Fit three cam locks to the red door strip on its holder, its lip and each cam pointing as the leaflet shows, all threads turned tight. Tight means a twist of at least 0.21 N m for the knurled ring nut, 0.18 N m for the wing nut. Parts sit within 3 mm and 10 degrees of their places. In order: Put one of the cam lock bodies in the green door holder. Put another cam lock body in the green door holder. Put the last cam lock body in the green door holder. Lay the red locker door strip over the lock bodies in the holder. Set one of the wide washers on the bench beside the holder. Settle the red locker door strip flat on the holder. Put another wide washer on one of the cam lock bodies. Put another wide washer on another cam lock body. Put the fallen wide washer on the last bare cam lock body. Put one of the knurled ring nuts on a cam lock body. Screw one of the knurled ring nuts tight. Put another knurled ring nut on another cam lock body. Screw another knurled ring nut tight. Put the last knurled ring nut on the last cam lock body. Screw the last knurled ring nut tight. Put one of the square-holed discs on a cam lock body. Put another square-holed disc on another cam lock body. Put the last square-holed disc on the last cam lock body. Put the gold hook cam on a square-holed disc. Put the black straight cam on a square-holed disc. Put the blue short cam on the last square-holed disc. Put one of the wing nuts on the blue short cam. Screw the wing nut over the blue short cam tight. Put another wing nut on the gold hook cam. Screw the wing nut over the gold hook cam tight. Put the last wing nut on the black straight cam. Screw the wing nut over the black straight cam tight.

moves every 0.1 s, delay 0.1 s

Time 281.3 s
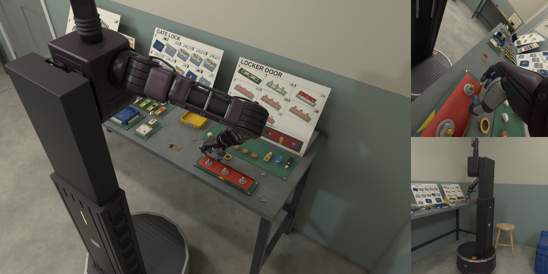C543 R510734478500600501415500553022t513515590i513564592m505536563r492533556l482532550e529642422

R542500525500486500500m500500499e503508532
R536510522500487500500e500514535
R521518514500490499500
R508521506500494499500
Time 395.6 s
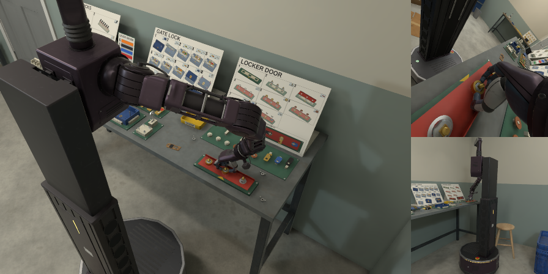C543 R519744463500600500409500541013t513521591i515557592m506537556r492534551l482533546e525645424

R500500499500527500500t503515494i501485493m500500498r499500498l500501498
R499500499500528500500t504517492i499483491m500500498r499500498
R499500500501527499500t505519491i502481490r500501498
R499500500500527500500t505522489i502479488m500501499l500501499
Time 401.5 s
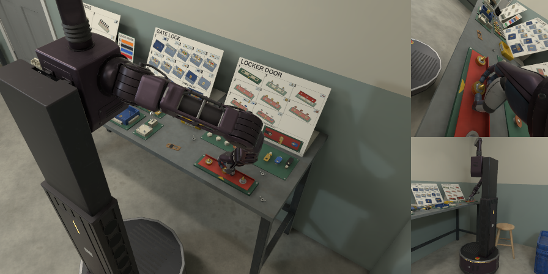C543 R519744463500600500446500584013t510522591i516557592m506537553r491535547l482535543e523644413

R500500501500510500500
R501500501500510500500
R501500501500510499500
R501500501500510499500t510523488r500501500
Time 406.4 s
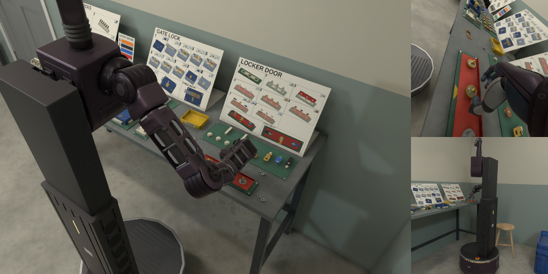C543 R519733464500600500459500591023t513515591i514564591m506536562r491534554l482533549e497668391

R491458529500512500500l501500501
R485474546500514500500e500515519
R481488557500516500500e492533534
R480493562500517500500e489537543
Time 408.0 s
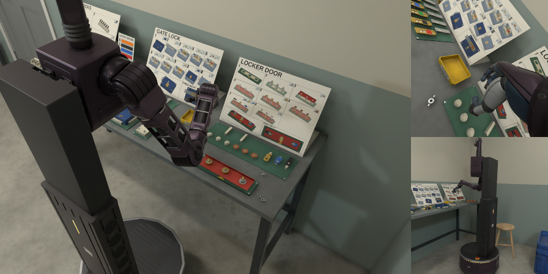C543 R502717522500600500511500599023t513515591i514564591m506536562r491534555l482533550e484690437

hold
B500502500
B501507500
B501515500
B502523500
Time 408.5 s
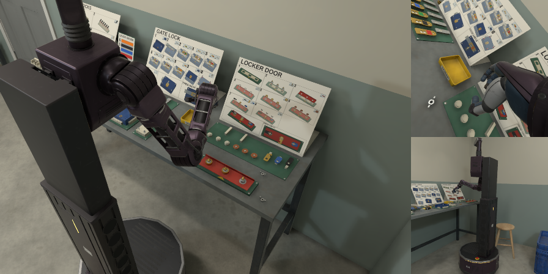C543 R500717523500600500511500599023t513515591i514564591m506536562r491534555l482533550e481690439

R497499502 B503531500
B504538500
B504545500
B504551500
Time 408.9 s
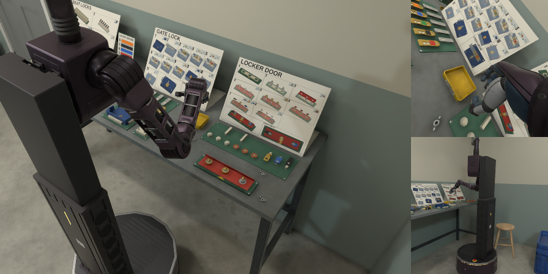C543 R488717534500600500511500599023t513515591i514564591m506536562r491534555l482533550e469690449

B505556499
B506561499
B506565500
B506568500
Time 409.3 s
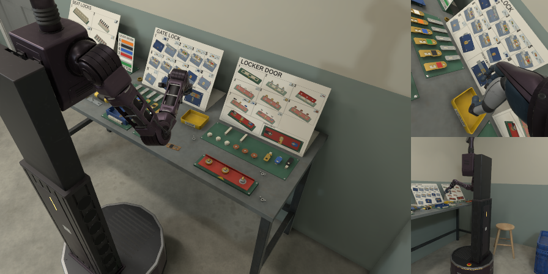C543 R469717551500600500512500599023t513515591i514564591m506536562r491534555l482533550e450690466

B506570500
B507571500
B507573500
B507571499
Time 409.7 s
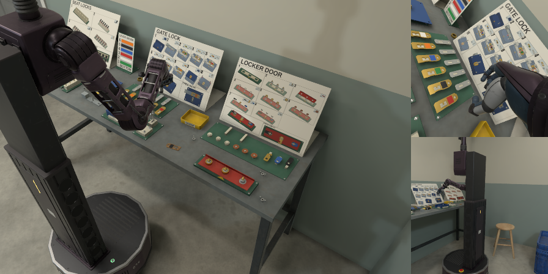C543 R446717572500600500512500599023t513515591i514564591m506536562r491534555l482533550e427690487

B506570499
B506568500
B506565500
B505560500
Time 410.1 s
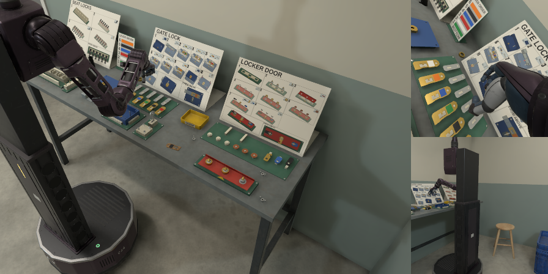C543 R424717591500600500512500599023t513515591i514564591m506536562r491534555l482533550e405690506

B505555500
B505549500
B504544500
B503537500
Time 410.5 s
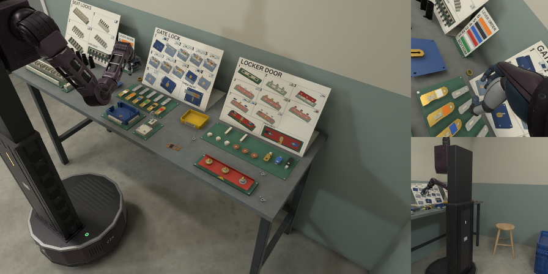C543 R406717607500600500512500599023t513515591i514564591m506536562r491534555l482533550e389690521

B502529500
B502521499
B501514499
hold
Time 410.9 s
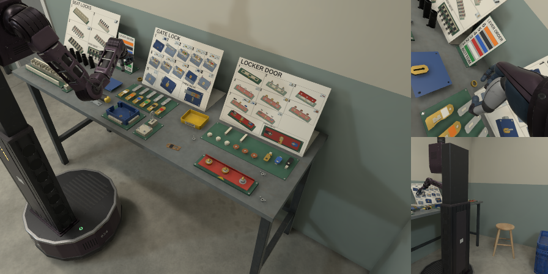C543 R400717612500600500512500599023t513515591i514564591m506536562r491534555l482533550e381690527

hold
hold
hold
hold
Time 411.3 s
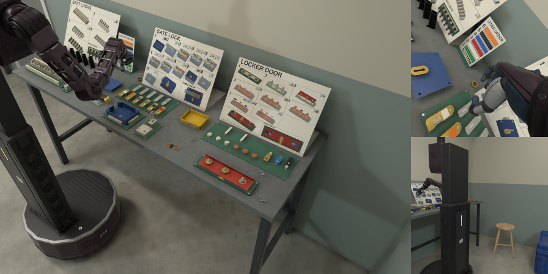C543 R400717612500600500512500599023t513515591i514564591m506536562r491534555l482533550e381690527

hold
hold
hold
hold
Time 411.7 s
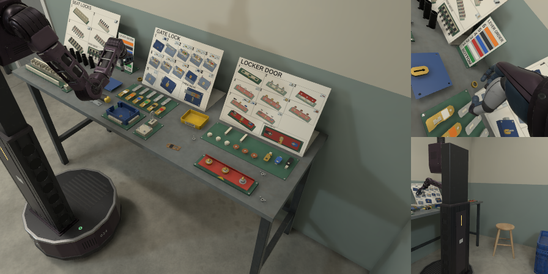C543 R400717612500600500512500599023t513515591i514564591m506536562r491534555l482533550e381690527

hold
hold
R498499502501499500500
R495497504502496500500
R491495508505493501500
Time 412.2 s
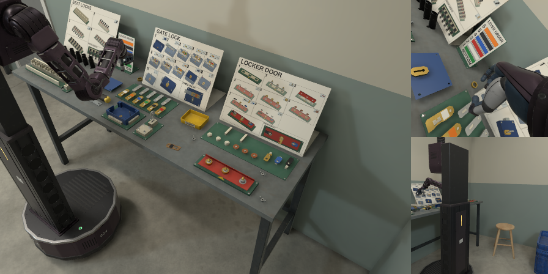C543 R399716613500600502509498600023t513515591i514564591m506536562r491534555l482533550e381690527

R486492512508489501500e505498499
R481489516511486501500e508497498
R477485518515483502500e509496498
R473481520518481503500e509495499
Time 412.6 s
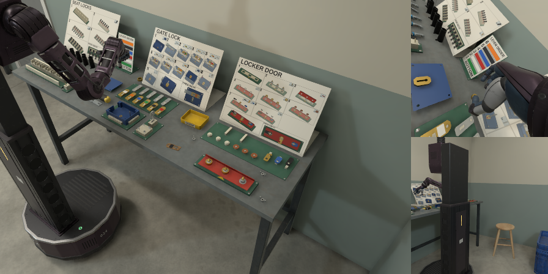C543 R393713619497599516492484598023t513515591i514564591m506536562r491534555l482533550e383689527

R471476520521480503500e510494499
R470472519523481504500e512494498
R470468518526482505500e513493498
R473465516527486506500e514492498
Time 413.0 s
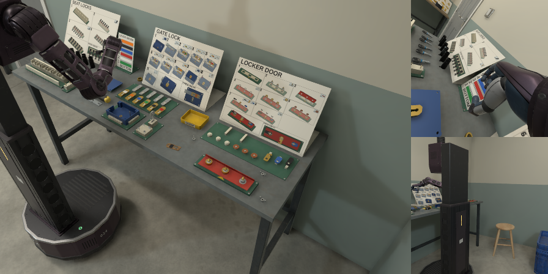C543 R381702628485589543469455584023t513515591i514564591m506536562r491534555l482533550e388687527

R478463515527490507500e514492497
R484462513527495508500e515491497
R493464512525501509500e515490497
R503468511522506510500e514490497
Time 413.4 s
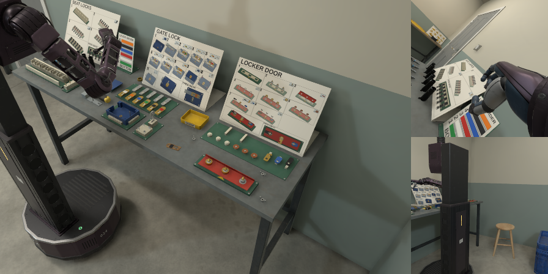C543 R374686634474567569468426559023t513515591i514564591m506536562r491534555l482533550e394683526

R512475510517512509500e514490497
R520483510511516508500e514490497
R525493509505519506500e512490498
R527504508498521503500e512490499
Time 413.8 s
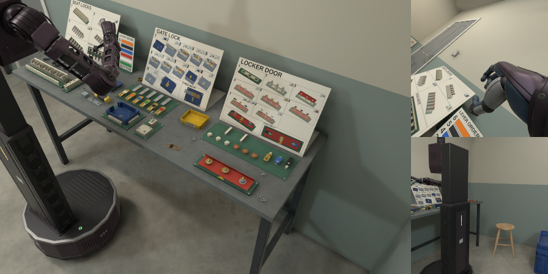C543 R382678638483551584487414550023t513515591i514564591m506536562r491534555l482533550e400679525

R526514505492521500500e512489499
R523523501486519498500e512488500
R519529496481516497500e512488501
R514534490476513497500e512487501
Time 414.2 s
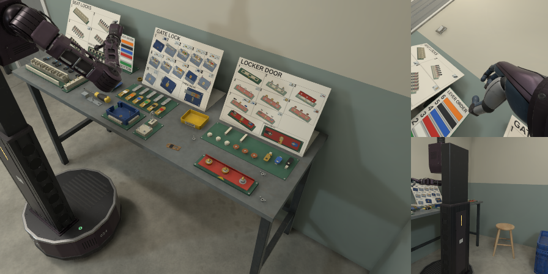C543 R393687639505565576502424565023t513515591i514564591m506536562r491534555l482533550e404675525

R510536485473510497500e513487502
R507535480471507497500e513486503
R503532475470505498500e513485503
R501527472471504499500e512484503
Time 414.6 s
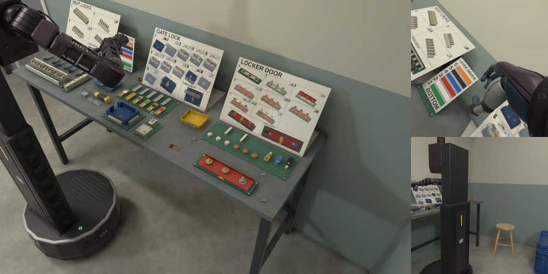C543 R396702630514588545508454588023t513515591i514564591m506536562r491534555l482533550e409669526

R499522470473503500500e511485503
R498518470475502501500
R498513472478501501500
R498509476482501501500
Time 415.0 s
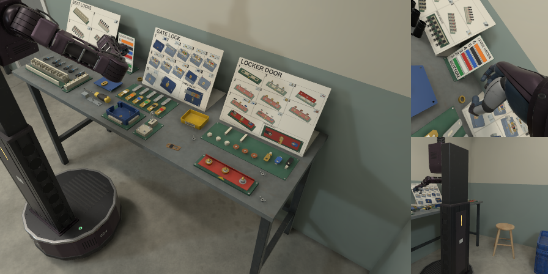C543 R396710617514598512512486598023t513515591i514564591m506536562r491534555l482533550e413664526

R498506482486500500500
R499504488491500500500
R499501494
hold
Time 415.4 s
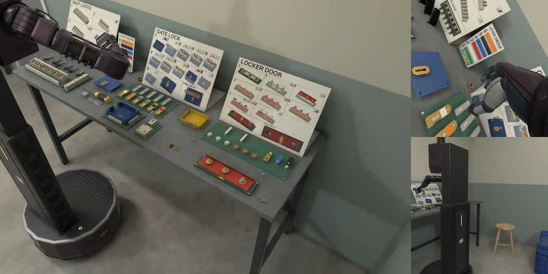C543 R396712611514599499512500599023t513515591i514564591m506536562r491534555l482533550e414662526

hold
R499500501
R500502505499500498500
R501504510499500496500
R503508518499500492500
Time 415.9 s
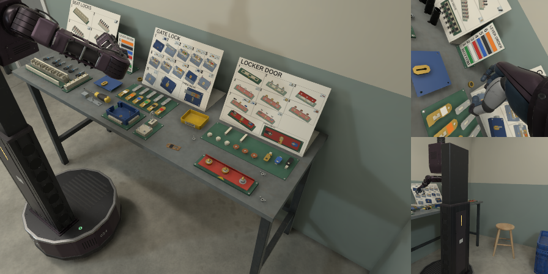C543 R396713612515599498512500599023t513515591i514564591m506536562r491534555l482533550e413663528

R504512527499500487500
R508517537498500485500
R511522543498501485500
R515531538499500490500e481507536
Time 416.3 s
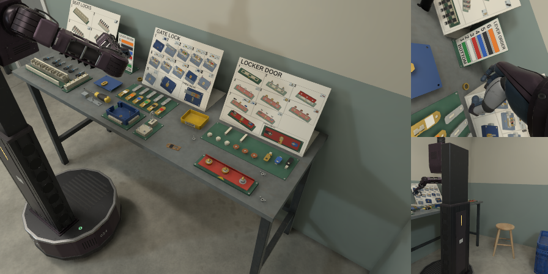C543 R400718623531595495512501599023t513515591i514564591m506536562r491534555l482533550e407667542

R518538528500500495500
R520541516
R518539506
R514532501
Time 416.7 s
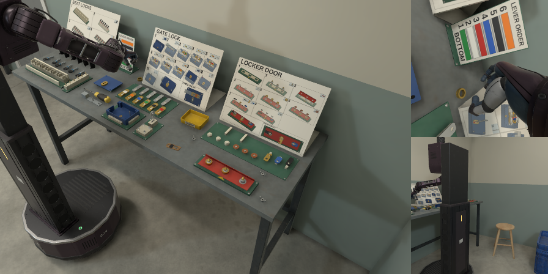C543 R408733634537593494513501599023t513515591i514564591m506536562r491534555l482533550e401670551

R511525500
R507517500
R504510500
R501505500
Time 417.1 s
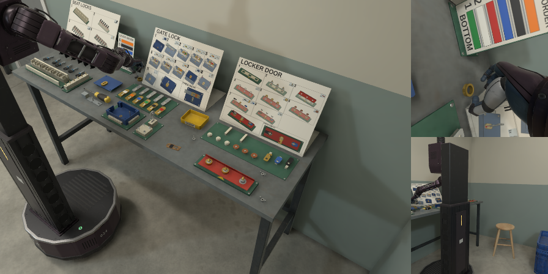C543 R412742634537593495512501599023t513515591i514564591m506536562r491534555l482533550e398672552

hold
hold
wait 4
R500499499
hold
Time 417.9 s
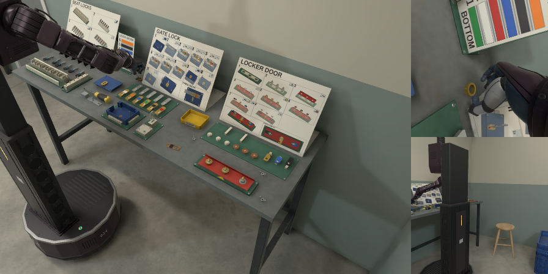C543 R412743634537593495512501599023t513515591i514564591m506536562r491534555l482533550e398672552

hold
hold
R499503500501500500500
R500507500
R500510500
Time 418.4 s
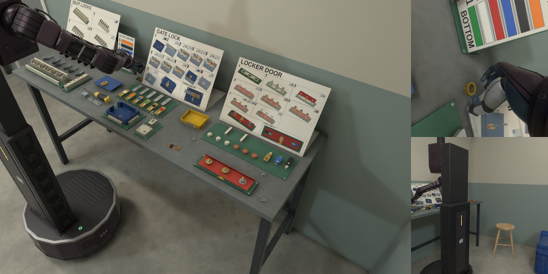C543 R413744634537593496512500599023t513515591i514564591m506536562r491534555l482533550e397673552

R500512500
R499510500
R499506500
R499502500
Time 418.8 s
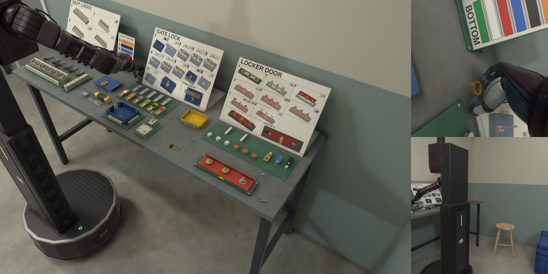C543 R413749633537593496512500599023t513515591i514564591m506536562r491534555l482533550e395674554

hold
hold
Rt501505499i500495500
hold
Ri501495500
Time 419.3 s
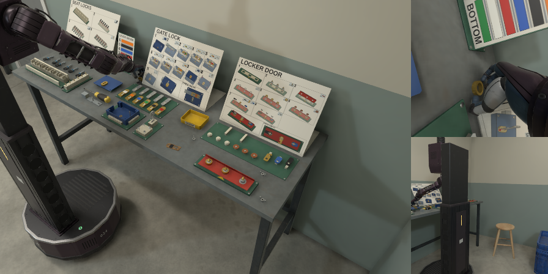C543 R413749633537593496512500599019t513517591i514561591m506536562r491534555l482533550e394674554

Rt501503500i501495500
Ri500495500
Rt500499500i500499500
Rt500501499i501497498m500500498r500500499l500500499
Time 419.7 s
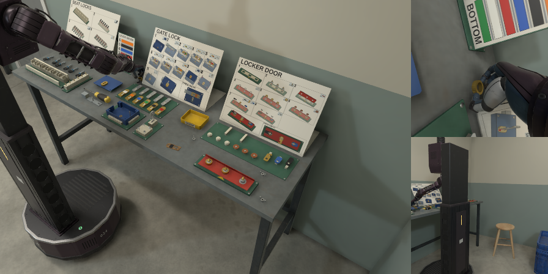C543 R413749634537593496512500599015t514519591i514557592m506536562r491534555l482533550e394674554

Rt500505498i501495497m500500497r500500497l500500498
hold
Rt500507498i501493498m500500497l501500498
Rm500500497r500500498l501500498
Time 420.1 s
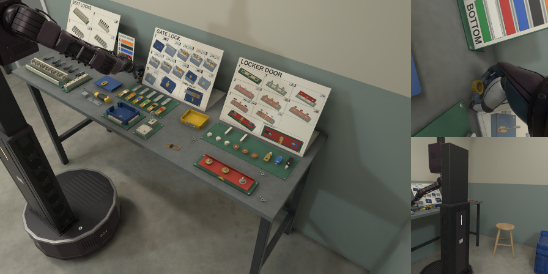C543 R413749633537593496512500599013t514520590i514557591m506536559r491534553l482533548e394674554

Rr500500498
Rm500500497r500500498l500500498
Rr500500498l500500498
R498497500
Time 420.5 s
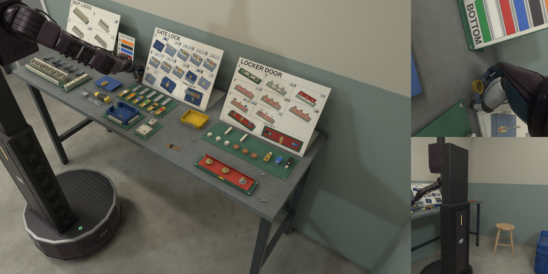C543 R413749633537593496512500599013t514521590i515557591m506536556r492534551l482533546e394674554

R496492500m500500498r500500498l500500498
R493483499
R489473499
R485461499m500501499r500501499l500501499e518489490
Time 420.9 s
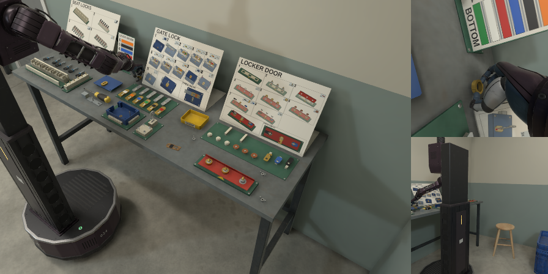C543 R411744633537593496512500599013t514521590i515557591m506536554r492534549l482533544e397673551

R481451498e520485491
R475452489500499500500e519488486
R468461476500498500500e516494478
R467475460499495500500r500501499l500501500e514499468
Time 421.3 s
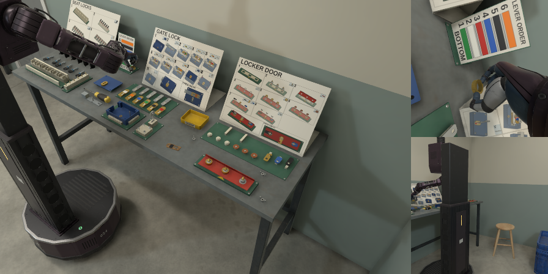C543 R403727631537593497511499599013t514521590i515557591m506537553r492535548l482534543e405669545

R471488448499492500500e515499458
R485495442499488500500e518492449
R501497440500486500500e522482442
R514496439500485500500e523471438
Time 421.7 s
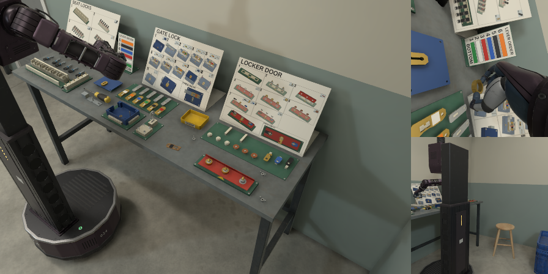C543 R395721611538593501499499600013t514521590i515557591m506537553r492535547l482535543e411666526

R519496438499485500500
R520495440499484500500
R520496440499484500500
R519496443499486500500
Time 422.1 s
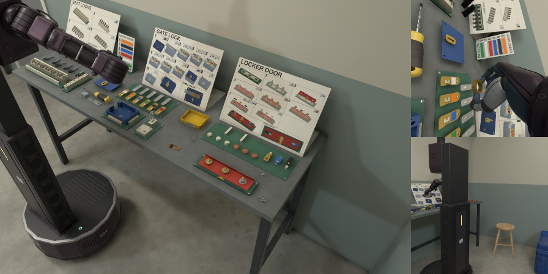C543 R402719587537592509478499598013t514521590i515557591m506537553r492535547l482535543e417651502

R518496447499488501500
R516496455500491501500
R513497464500494500500
R509498474500496500500
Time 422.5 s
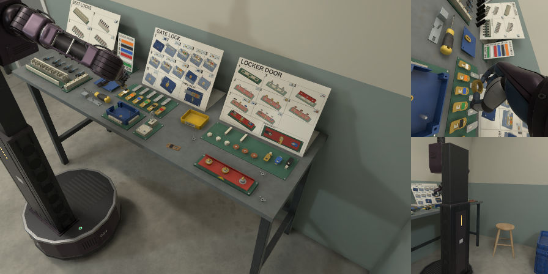C543 R409718567535593515463499593013t514521590i515557591m506537553r492535547l482535543e416636487

R505499484499497500500
R503499492
R501500497
hold
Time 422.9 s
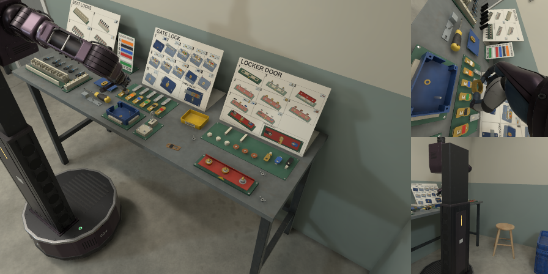C543 R411717561534593515460500592013t514521590i515557591m506537553r492535547l482535543e416633484

hold
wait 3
R499500502
hold
hold
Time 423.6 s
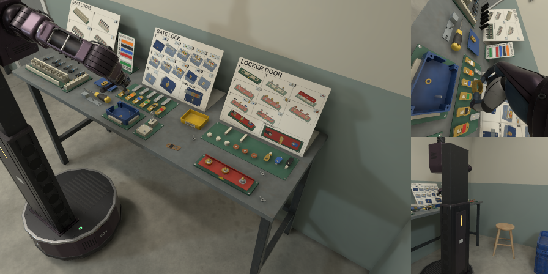C543 R411717561534593515460500592013t514521590i515557591m506537553r492535547l482535543e416633484

hold
R499497501
R499490501e500490500
R500482501e500481500
R500476501e500475501
